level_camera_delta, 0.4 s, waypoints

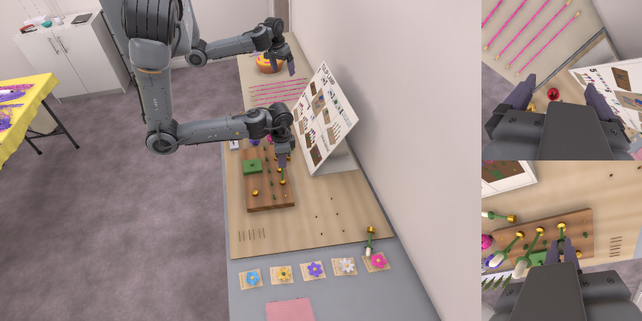R 46 767 702, 0 100 0, 4 0 -100, 13. L 106 701 1219, 17 99 3, 68 -10 -73, 94. Base. Camera 928, -10 72 69, 99 13 0

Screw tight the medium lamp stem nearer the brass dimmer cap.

R499500501500607500487 L500500500 B500500500
